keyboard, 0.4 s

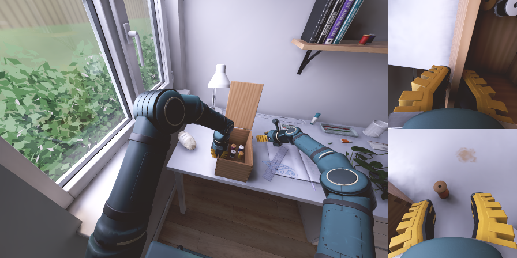R 426 599 647, -35 64 68, 89 0 46, 50. L 126 569 472, 0 100 0, 96 0 -27, 5. Camera 683, 0 64 77, 100 0 0

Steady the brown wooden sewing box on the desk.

R> a24 f21 w10 q1 x3 L> z35
